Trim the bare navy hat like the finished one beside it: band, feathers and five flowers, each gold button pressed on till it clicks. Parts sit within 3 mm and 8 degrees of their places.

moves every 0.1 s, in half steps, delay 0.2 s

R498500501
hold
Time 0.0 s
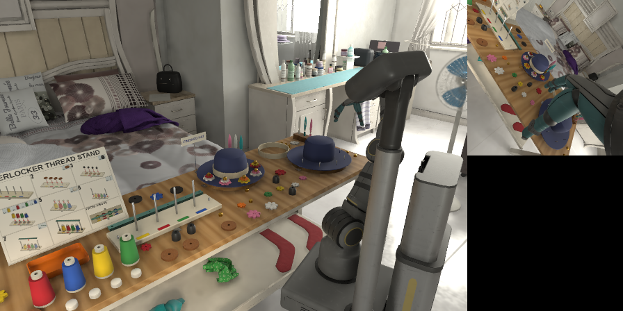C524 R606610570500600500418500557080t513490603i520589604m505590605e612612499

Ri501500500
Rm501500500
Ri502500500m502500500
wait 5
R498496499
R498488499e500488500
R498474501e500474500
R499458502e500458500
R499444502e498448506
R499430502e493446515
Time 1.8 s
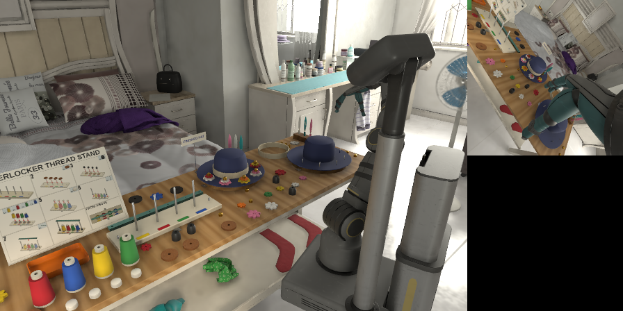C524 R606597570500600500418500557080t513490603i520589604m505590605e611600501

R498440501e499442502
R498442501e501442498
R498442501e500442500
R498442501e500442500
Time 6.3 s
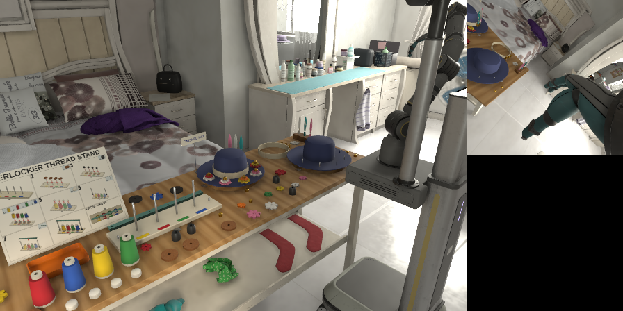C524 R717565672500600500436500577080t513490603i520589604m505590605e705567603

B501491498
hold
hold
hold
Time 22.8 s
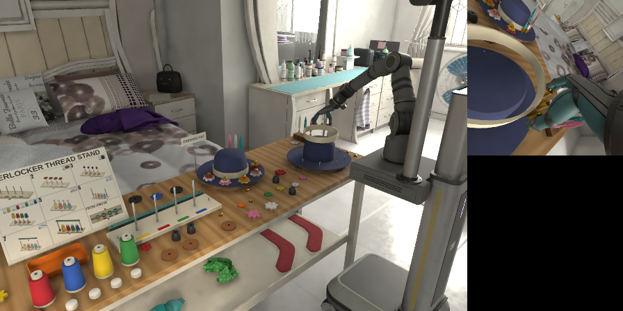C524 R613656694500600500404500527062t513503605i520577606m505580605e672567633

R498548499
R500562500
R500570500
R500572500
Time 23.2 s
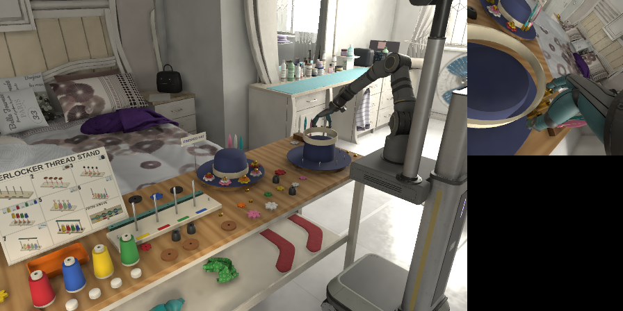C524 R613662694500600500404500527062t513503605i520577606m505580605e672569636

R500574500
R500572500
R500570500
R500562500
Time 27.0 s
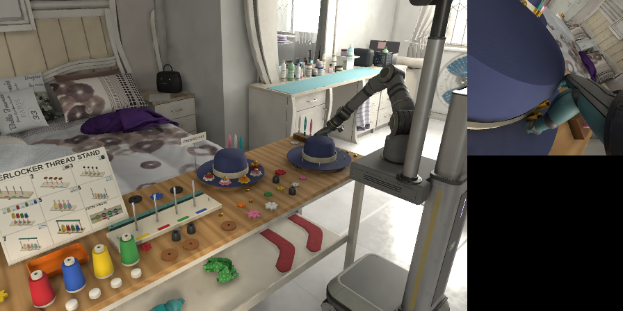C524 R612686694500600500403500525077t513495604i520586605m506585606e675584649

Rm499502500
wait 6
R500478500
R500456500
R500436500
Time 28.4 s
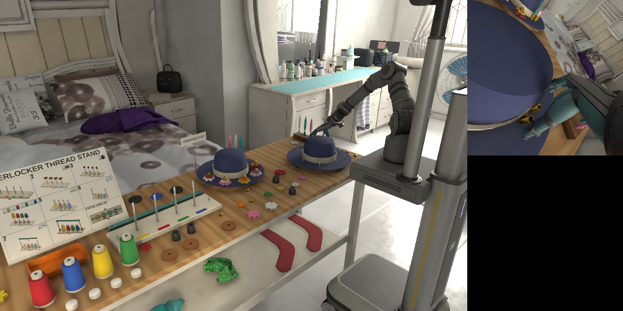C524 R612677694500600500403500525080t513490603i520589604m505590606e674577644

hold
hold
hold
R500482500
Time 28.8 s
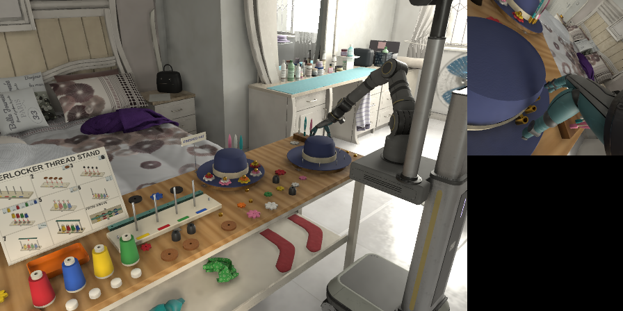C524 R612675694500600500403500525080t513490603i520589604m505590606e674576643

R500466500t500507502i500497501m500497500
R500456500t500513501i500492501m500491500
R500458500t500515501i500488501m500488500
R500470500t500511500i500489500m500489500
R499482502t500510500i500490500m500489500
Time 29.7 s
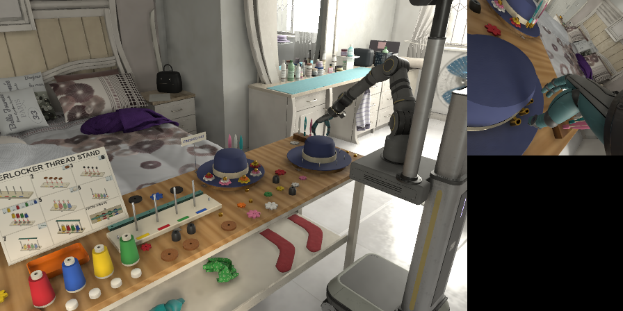C524 R612667694500600500403500525045t513512605i520569606m505570606e673572639

Rt500502499i500497499m500498499
Rt500502499i500497499m500498499
Ri500498500m500499500
Rt500503500i500496500m500496500 B500497500
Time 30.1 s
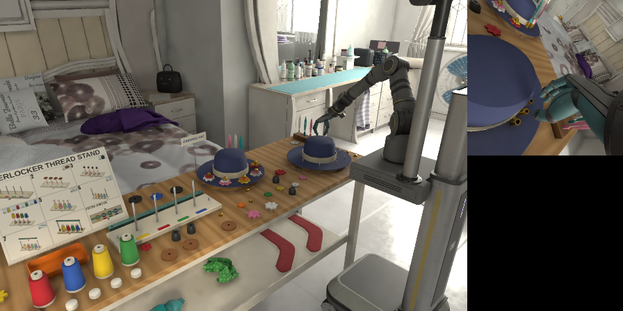C524 R612667694500600500403500525026t513521604i520559605m505559605e673572639

Rt500502500m500497500 B500491500
Rt500499501i500499500m500499500 B500482500
Rt500499500 B500473500
Rt500502500i500499500m500499500 B500465500
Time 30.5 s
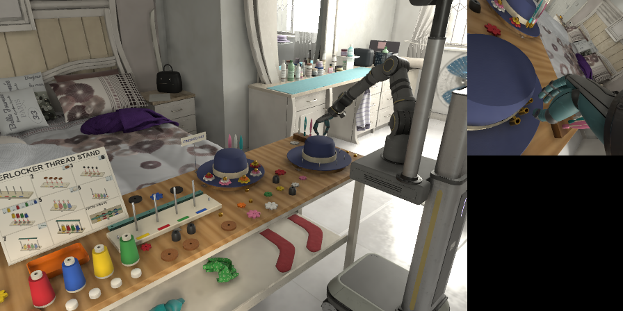C524 R614667695500600500403500525021t513523604i520556605m505556605e676572641

Rt500501500i499500500m501500500 B500457500
Rt500503500i500499500m500499500 B500449500
Rt500499500 B500442500
Rt500502500i500499500m500499500 B500437500
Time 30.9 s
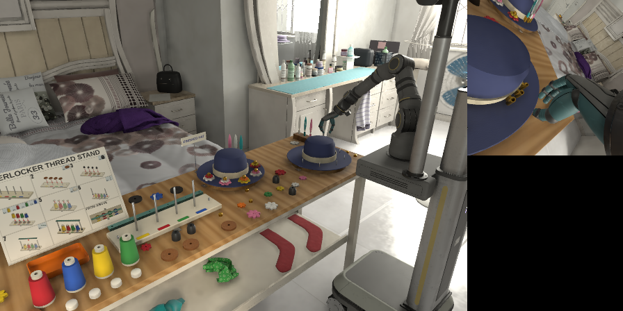C524 R627667706500600500403500525020t513523604i520556605m506556605e688572652

Rt500499500 B500433500
Rt500501500i500499500 B500429500
B500426500
B500424499
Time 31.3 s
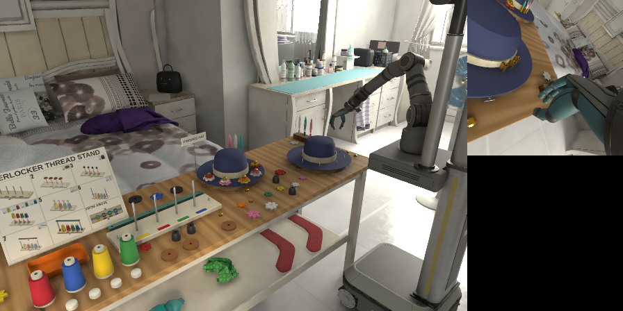C524 R645667721500600500403500525019t513524604i520555605m505555605e709572669

B500424499
B500424500
B500425500
B500428500
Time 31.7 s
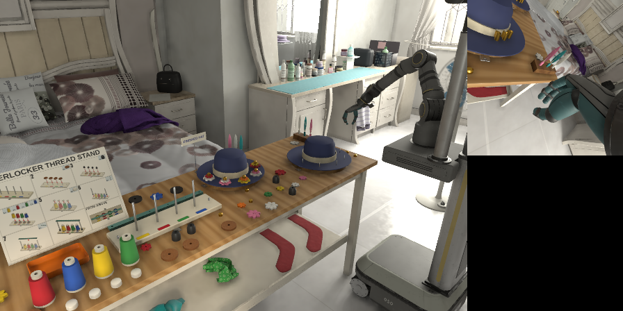C524 R669667740500600500403500525018t513524604i520555605m506555605e733572688

B500432500
B500437500
B500442500
B500448500
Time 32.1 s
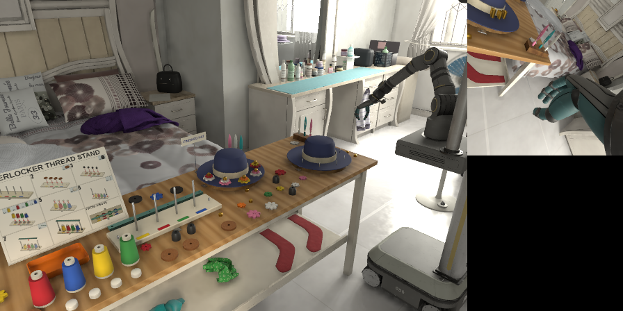C524 R694667761500600500403500525018t513524604i520554605m506555605e755572706

B500455500
B500463500
B500471500
B500480500
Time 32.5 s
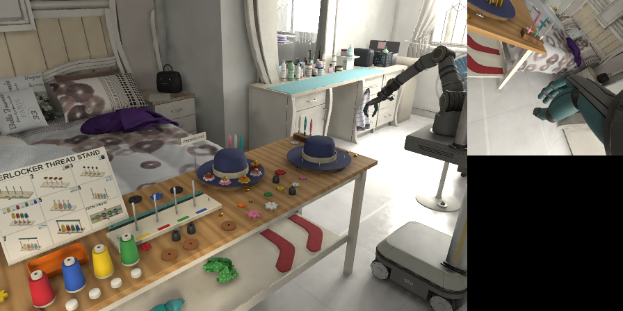C524 R709667773500600500403500525018t513524604i520554605m506555605e769572717

B500489500
B503497500
B513500500
B527501500
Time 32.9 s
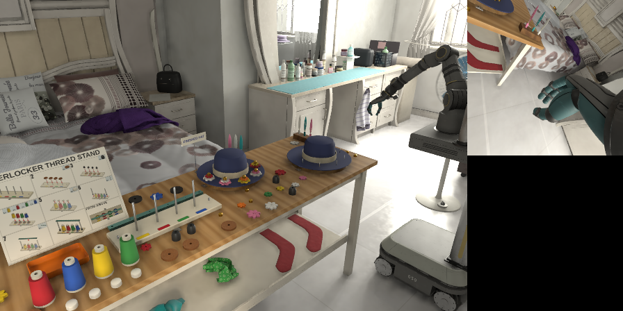C524 R713667776500600500403500525018t513524604i520554605m506555605e773572721

B542500499
B553500499
B561500499
B565500500
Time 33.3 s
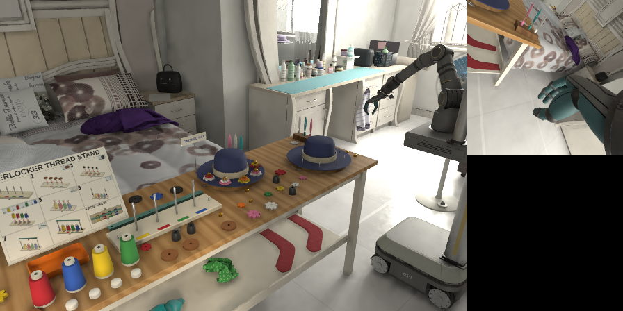C524 R704667787500600500403500525018t513524604i520554605m506555605e764573733

B565500500
R500500500 B561500500
B553500499
B542500499
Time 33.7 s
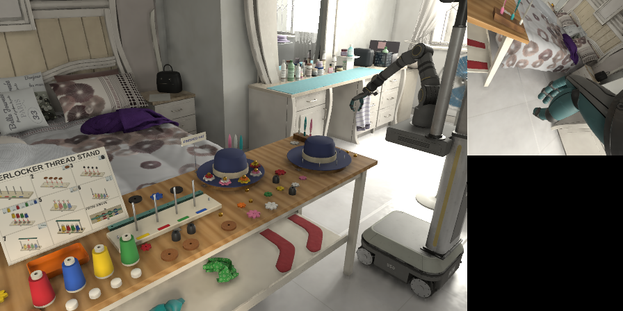C524 R687667808500600500403500525018t513524604i520554605m506555605e748572753

B528500500
B513500500
hold
hold
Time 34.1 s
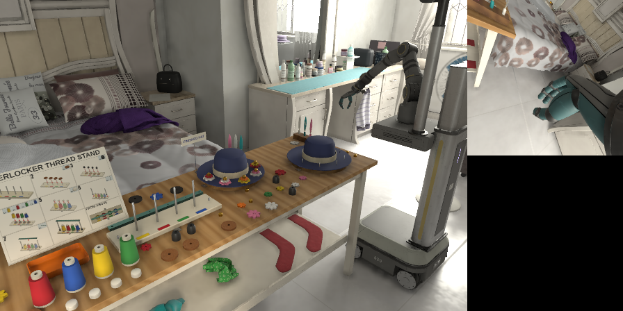C524 R679668818500600500403500525018t513524604i520554605m506555605e740572762

hold
hold
R483496487500504500500
R465490469500508500500
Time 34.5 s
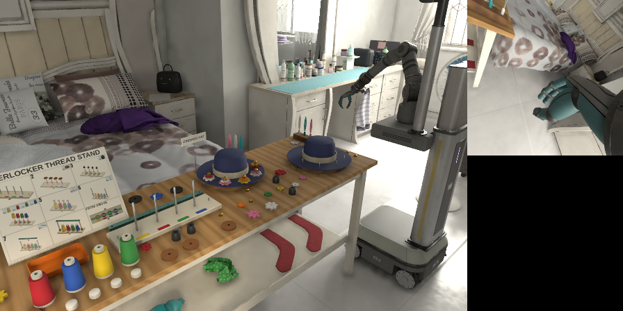C524 R680667817500600500403500525018t513524604i520554605m506555605e740572762

R439482444500514500500
R419476428500520500500
R405472413500524500500
R395470406500526500500
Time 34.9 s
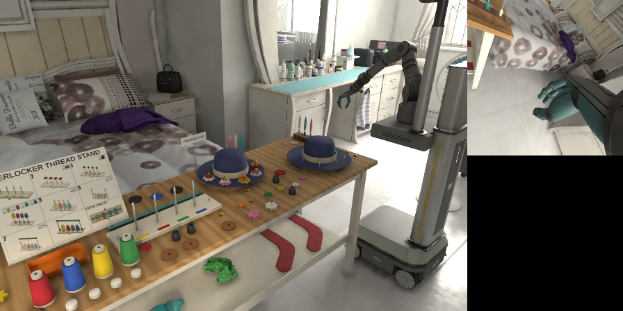C524 R674666812500600500405500530018t513524604i520554605m506555605e737569758

R392468401500526500500
R390468400500528500500
R392468401500528500500
R391468403500526500500
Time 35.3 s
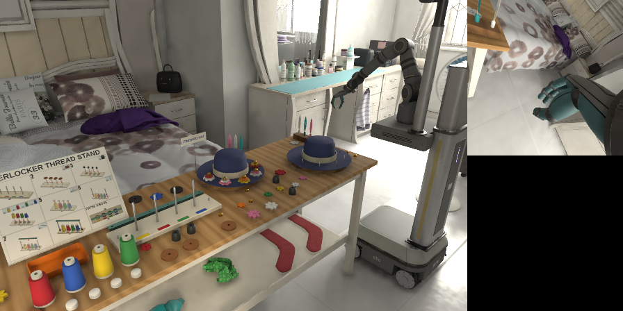C524 R658661798501600500409501542018t513524604i520554605m506555605e726563747

R391466403499526502500e425494400
R389464402501526502500e433502403
R391466403501526502500
R390466400501528502500
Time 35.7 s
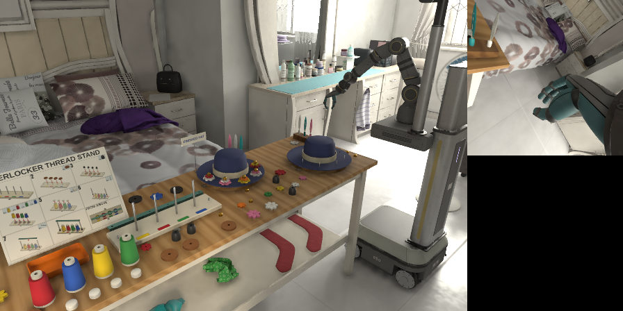C524 R640656781501600499417501556018t513524604i520554605m506555605e713562732

R388466400501528502500
R387464397502528501500
R387464397502528501500
R389466398502528501500
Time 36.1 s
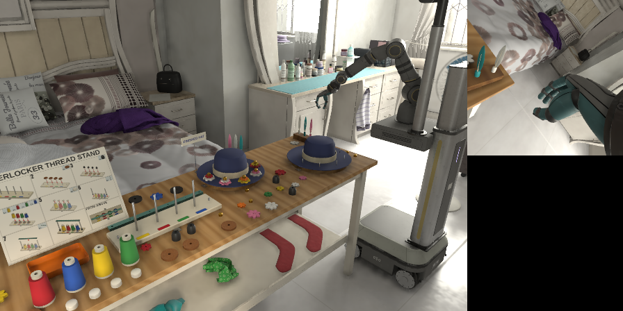C524 R625652768500600499425501566018t513524604i520554605m506555605e704565718

R397484404499526502500
R407504414499522502500
R432526436499516502500
R458540460500510500500
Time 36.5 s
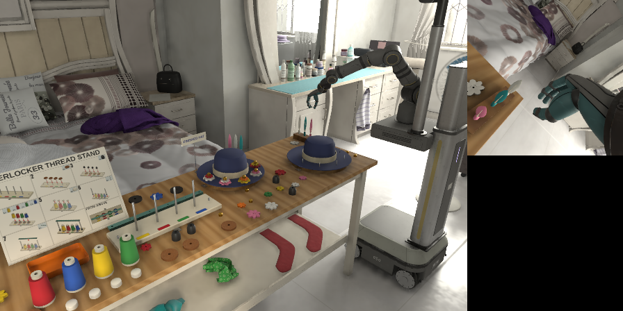C524 R608648753500600500436500576018t513524604i520554605m506555605e694573707

R482536482
hold
R498510499
hold
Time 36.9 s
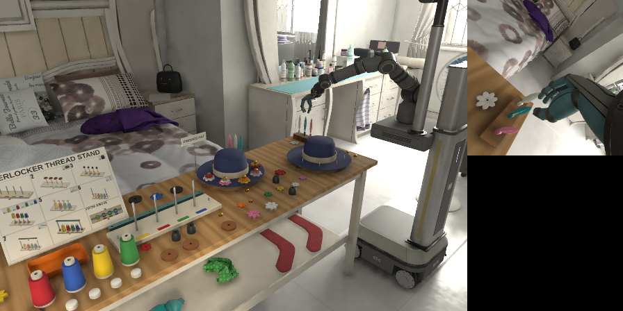C524 R601653746501600500440500580018t513524604i520554605m506555605e689579704

hold
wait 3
R503498503
hold
hold
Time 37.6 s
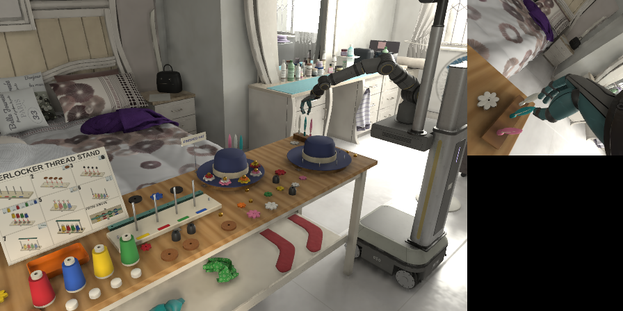C524 R601654746500600500440500580018t513524604i520554605m506555605e689580705

hold
R501514502
R500530500
R500548500
R500554500
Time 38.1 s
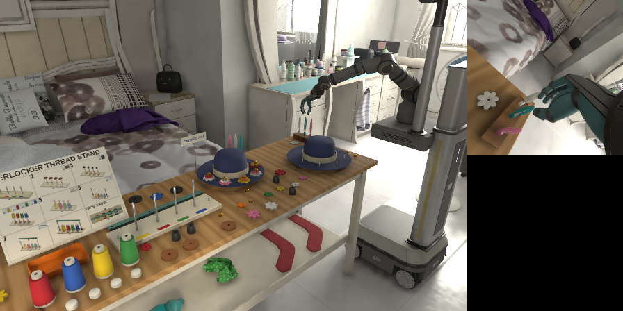C524 R601655746500600500440500580018t513524604i520554605m506555605e689580704

R502550501
R501540502
R501526502
hold
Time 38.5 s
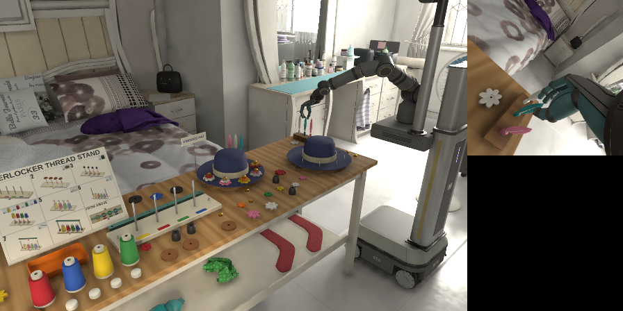C524 R601662746501600500440500580018t513524604i520554605m506555605e687583704

hold
hold
hold
Rt500502500i500497500m500497500
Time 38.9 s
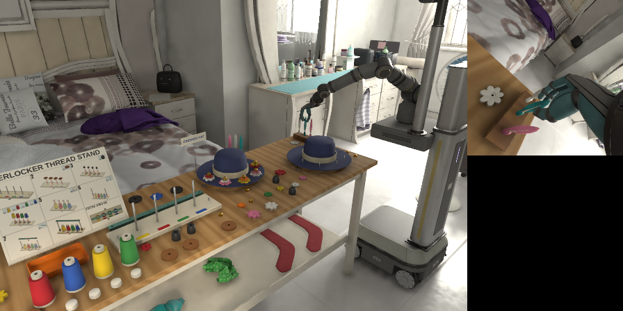C524 R601665746500600500440500580018t513524604i520554605m506555605e686584704

Rt500504500i500495500m500495500
Rt500504500i500495500m500495500
Rt500504500i500495500m500495500
Rt500504500i500495500m500495500
Rt500504500i500495500m500495500
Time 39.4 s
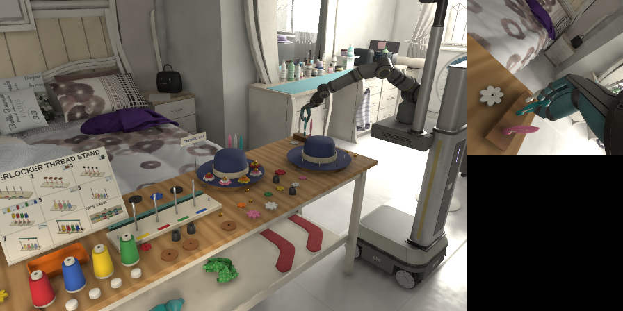C524 R601665746500600500440500580009t513528604i520549605m506550605e686584704

Rt500504500i500494500m500495500
Rt500504500m500495500
Rt500502500m500498500
Rt500505498i499497498m499498498
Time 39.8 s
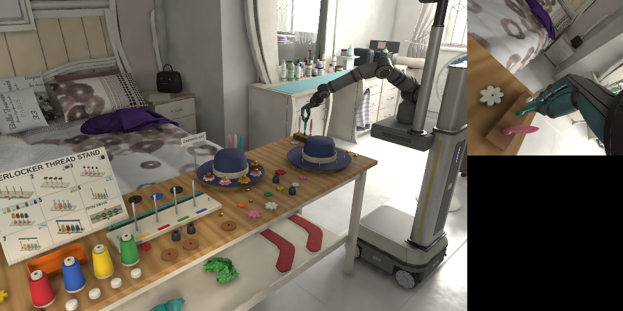C524 R601665746500600500440500580000t513531605i521544606m506544606e686584704

Rt501511496i498495498m499496497
Rt501514494i498494497m499494496
hold
Ri498493497
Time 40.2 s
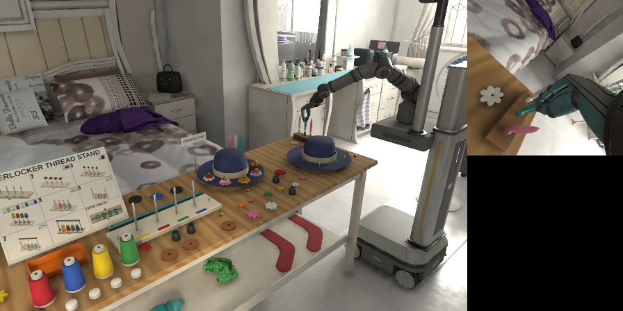C524 R601665746500600500440500580000t513533604i520543606m505544605e686584704

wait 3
Re501494511
R502492501
R502470501
R498448491499500502500
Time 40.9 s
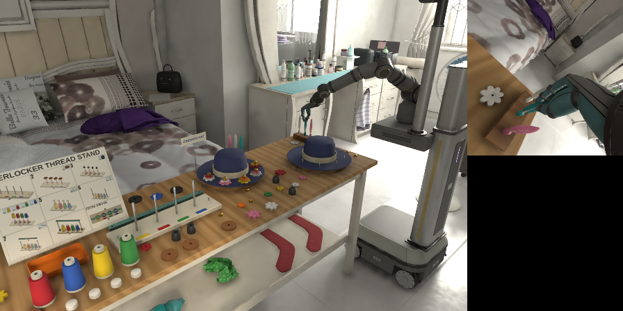C524 R601665746500600500440500580000t513533604i520543605m505544605e686584704

R491424468e523472501
R483414437501500502500
R479424402
R480438377503500503500
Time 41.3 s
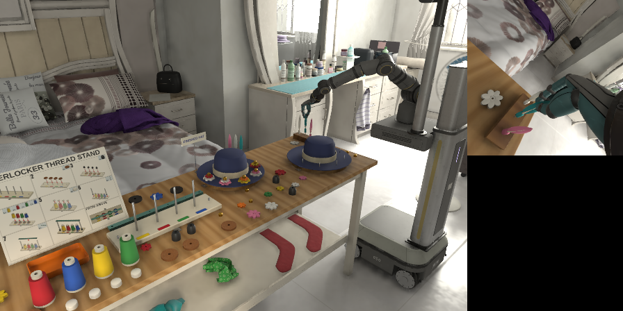C524 R600656742499600500440500580000t513533604i520543605m505544605e689580705

R490452359
R506460356503500503500
R532462357503500503500
R555462364
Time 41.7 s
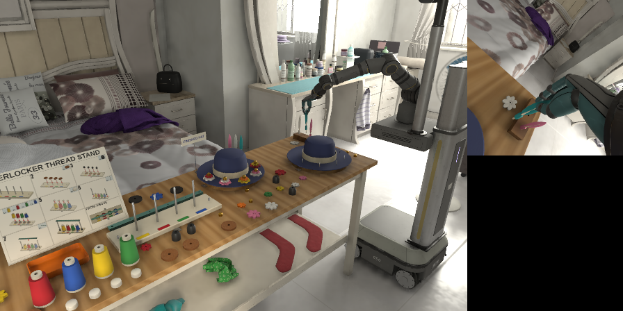C524 R598647722498600502440498580000t513533604i520543605m505544605e692579697

R581464376503502503500
R593474390
R592502409501502502500
R579530430501500502500
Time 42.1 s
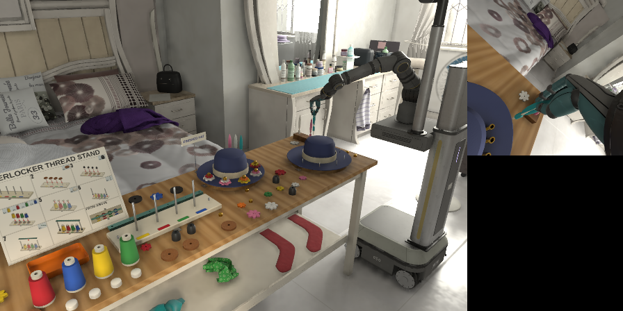C524 R610641700496600503441495580000t513533604i520543605m505544605e702574689

R552550457
R529552479
R512538495
hold
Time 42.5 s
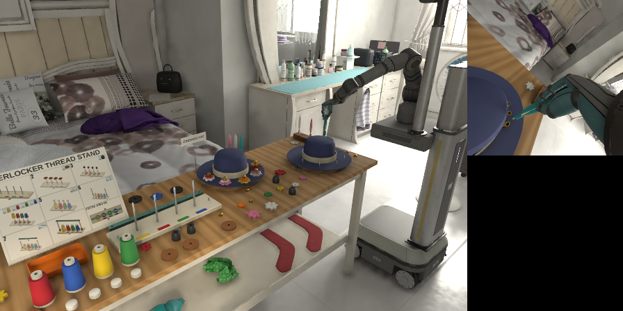C524 R618647692495600504441494580000t513533604i520543605m505544605e709572685

hold
hold
hold
R503504503
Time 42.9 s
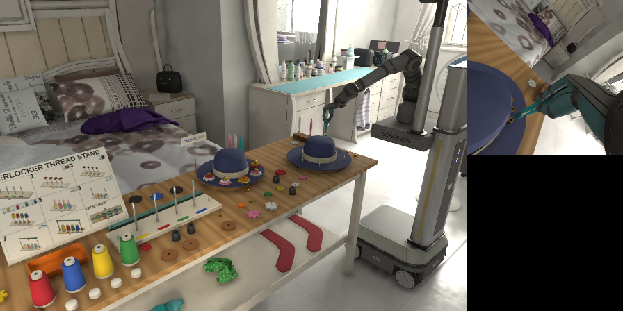C524 R618650692495600504441494580000t513533604i520543605m505544605e709573684

R505508504
R505514504
R503516503
R501520502
R499522502
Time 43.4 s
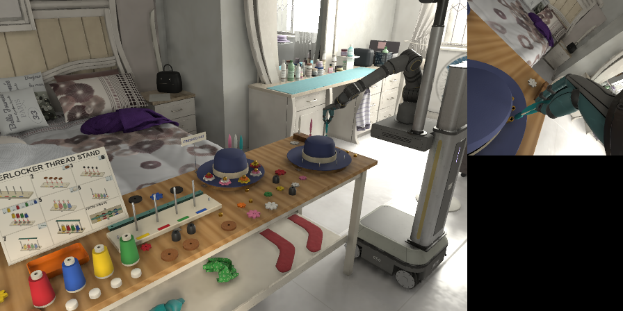C524 R619652692495600504441494580000t513533604i520543605m505544605e709573684

R501522502
R501522502
R501522502
R501522502
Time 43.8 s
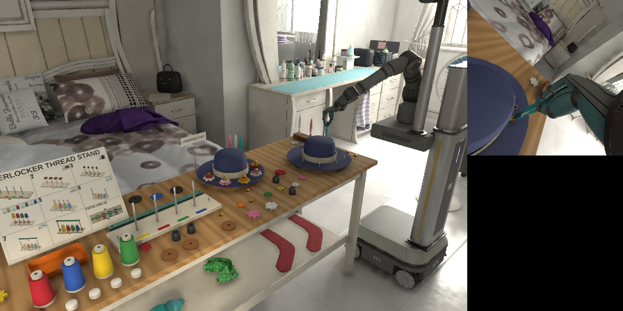C524 R619655692495600504441494580000t513533604i520543605m505544605e708574683

hold
R501508502
hold
hold
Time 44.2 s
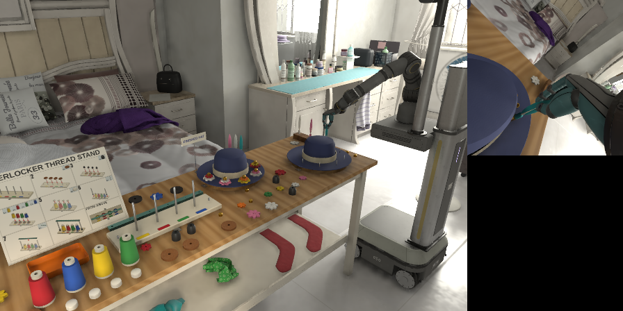C524 R619658692495600504441494580000t513533604i520543605m505544605e707575682

hold
Rt501507498i499496499m500497499
Rt500501500i500499500m500499500
Rt500499500i500501500m500501500
Rt500499500i500502500m500502500
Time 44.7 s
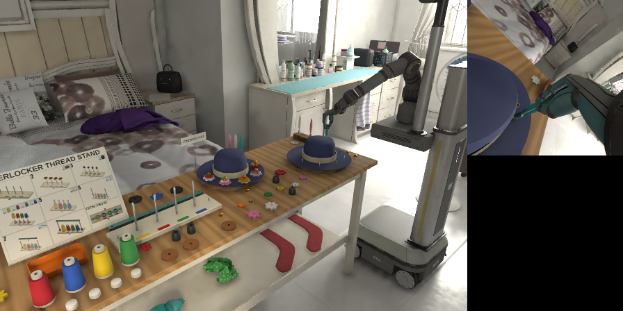C524 R619658692495600504441494580000t513532604i521543606m505544605e707575682

Rt500498499i500503499m500503499
Rt500497500i500503500m500503500
Rt500494500i500507500m500506500
Rt500496500i500507500
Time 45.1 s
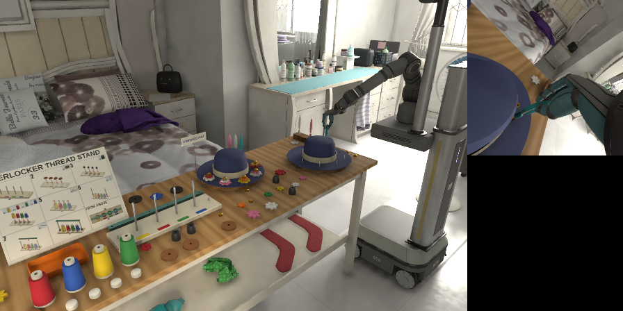C524 R619658692495600504441494580003t513530604i520546605m505547605e707575682

Rt500498500
Rm500502500
hold
hold
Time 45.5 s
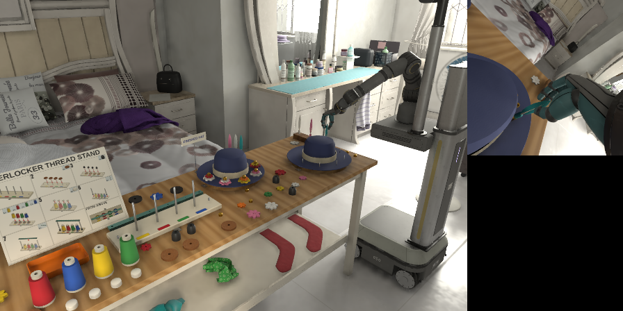C524 R619658692495600504441494580013t512526604i520553605m505552605e707575682

hold
hold
R501480502
R498458508t500497500i500502500m500502500
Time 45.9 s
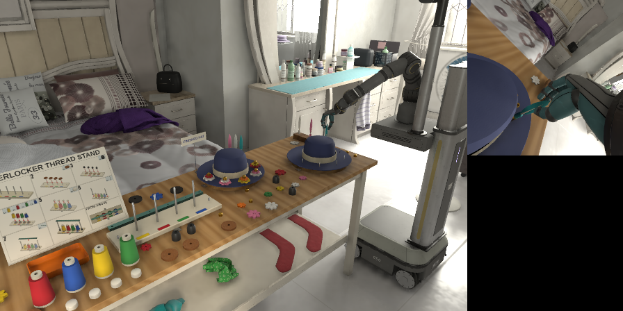C524 R619658692495600504441494580013t512526604i520553605m505552605e707575682

R493434523
R484424545498500499500
R472438579499500498500
R460460607497500497500
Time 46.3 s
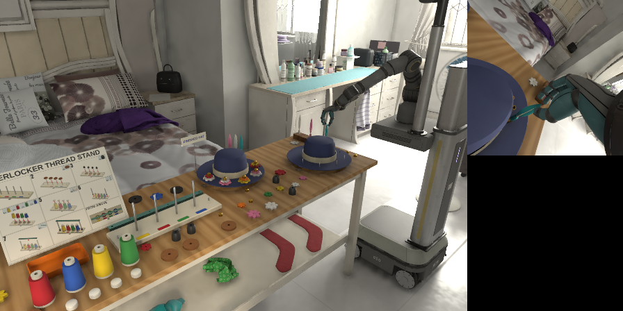C524 R618650695495600504441494580018t512524604i521555605m505554605e709572685

R453480624
R450492631497500497500
R452496634
R451498636499500498500
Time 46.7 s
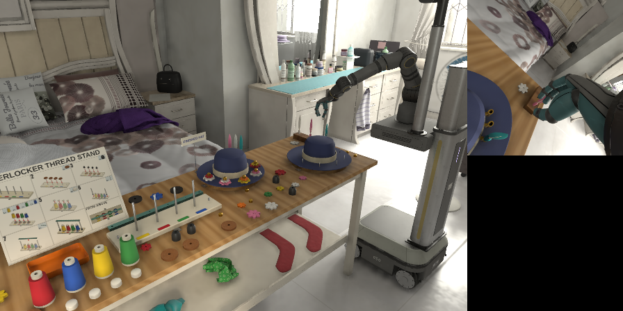C524 R611645711497600502441496580018t512524604i521555605m505554605e704571693

R451498636499500498500
R451498636
R451498636496500499500
R450502631496500499500
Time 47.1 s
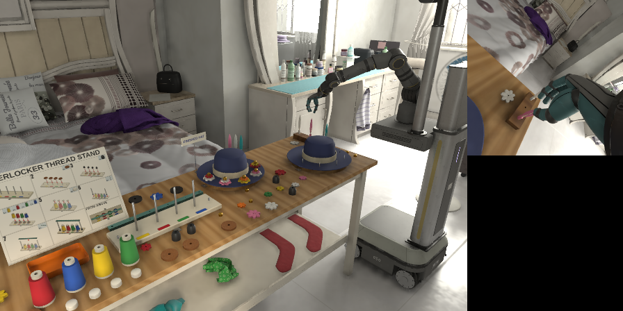C524 R604645732499600502441498580018t512524604i521555605m505554605e696574701

R457518617
R464536598
R478548566
R488546540500500500500
